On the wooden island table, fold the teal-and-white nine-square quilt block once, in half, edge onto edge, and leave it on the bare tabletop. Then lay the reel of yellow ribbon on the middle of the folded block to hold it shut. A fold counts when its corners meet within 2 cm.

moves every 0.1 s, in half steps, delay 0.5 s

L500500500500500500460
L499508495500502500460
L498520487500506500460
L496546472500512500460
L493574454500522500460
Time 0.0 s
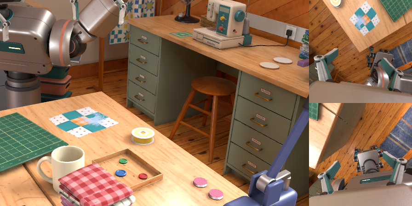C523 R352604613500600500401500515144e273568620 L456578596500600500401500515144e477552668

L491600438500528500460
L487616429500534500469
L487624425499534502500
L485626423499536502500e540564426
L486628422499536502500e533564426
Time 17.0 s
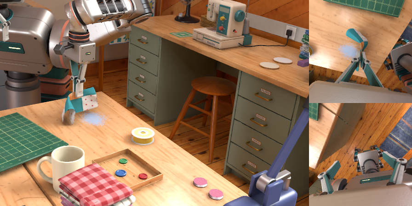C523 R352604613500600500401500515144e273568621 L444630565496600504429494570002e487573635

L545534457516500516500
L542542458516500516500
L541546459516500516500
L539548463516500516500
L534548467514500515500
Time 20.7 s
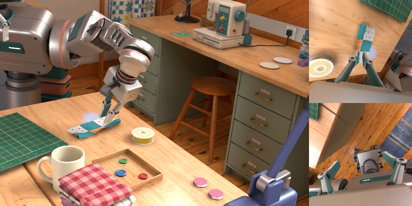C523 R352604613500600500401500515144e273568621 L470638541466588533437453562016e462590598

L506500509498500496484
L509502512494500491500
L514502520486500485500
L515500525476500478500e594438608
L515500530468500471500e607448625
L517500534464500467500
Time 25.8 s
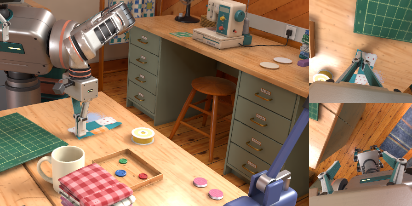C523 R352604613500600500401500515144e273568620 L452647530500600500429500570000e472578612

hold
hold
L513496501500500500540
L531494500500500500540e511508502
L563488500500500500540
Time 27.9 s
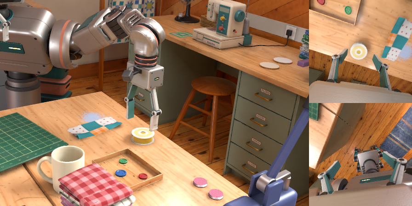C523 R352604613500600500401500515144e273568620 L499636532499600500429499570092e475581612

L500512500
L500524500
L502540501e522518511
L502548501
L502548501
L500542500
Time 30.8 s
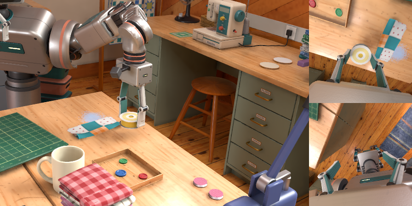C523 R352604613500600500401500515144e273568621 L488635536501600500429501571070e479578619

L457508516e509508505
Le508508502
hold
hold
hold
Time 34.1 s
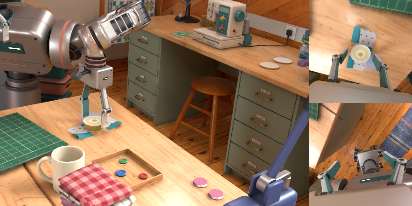C523 R352604613500600500401500515144e273568620 L461642547499600500429500571092e485578627

L500466500
hold
hold
hold
hold
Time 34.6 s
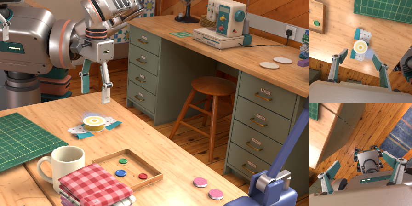C523 R352604613500600500401500515144e273567621 L461621547499600500429500571092e479569628

hold
hold
hold
hold
hold
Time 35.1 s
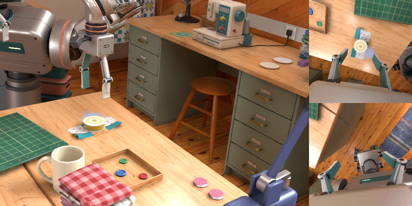C523 R352604613500600500401500515144e273568620 L461619547499600500429500571092e477567628

hold
hold
hold
hold
hold
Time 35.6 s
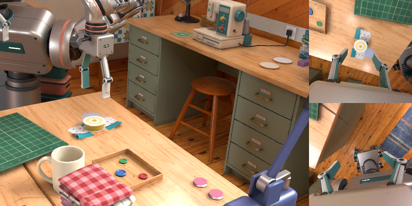C523 R352604613500600500401500515144e273568621 L461619547500600500429500571092e477567628

done
